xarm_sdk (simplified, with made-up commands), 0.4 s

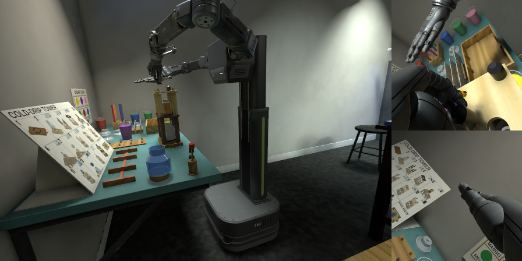R 526 -197 1035, 41 23 -88, 77 43 47, 25, tips 47 88 62, 23 121 81, 4 129 86, -15 122 82, -33 103 71. L 470 21 1081, -1 1 -100, -24 97 1, 16, tips 13 -24 104, 20 -53 105, 5 -53 105, -8 -36 47, -18 -35 43. Base. Camera 569 1002 1032, -27 -93 -24, -95 29 -7
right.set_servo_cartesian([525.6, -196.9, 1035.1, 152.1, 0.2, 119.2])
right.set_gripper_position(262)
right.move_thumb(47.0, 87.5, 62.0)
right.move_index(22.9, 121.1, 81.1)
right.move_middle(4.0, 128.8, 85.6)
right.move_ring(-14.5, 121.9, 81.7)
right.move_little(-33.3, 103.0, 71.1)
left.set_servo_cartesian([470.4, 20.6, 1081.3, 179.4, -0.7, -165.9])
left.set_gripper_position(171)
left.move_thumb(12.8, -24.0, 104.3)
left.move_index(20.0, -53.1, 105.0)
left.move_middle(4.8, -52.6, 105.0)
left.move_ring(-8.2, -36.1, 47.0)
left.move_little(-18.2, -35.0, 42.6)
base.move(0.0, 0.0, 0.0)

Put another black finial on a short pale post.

right.set_servo_cartesian([525.7, -197.8, 1035.0, 152.1, 0.2, 119.2])
right.move_thumb(47.0, 87.4, 62.7)
right.move_index(23.1, 122.2, 80.1)
right.move_middle(3.9, 129.3, 85.2)
right.move_ring(-14.5, 121.9, 81.6)
left.set_servo_cartesian([496.8, -45.8, 1073.3, 180.0, -0.4, -165.8])
left.set_gripper_position(14)
left.move_thumb(12.8, -41.0, 99.3)
left.move_index(18.5, -45.2, 102.6)
left.move_middle(4.7, -45.3, 102.0)
left.move_ring(-8.3, -35.8, 47.2)
left.move_little(-17.7, -34.3, 43.2)
base.move(0.0, 0.2, 0.0)
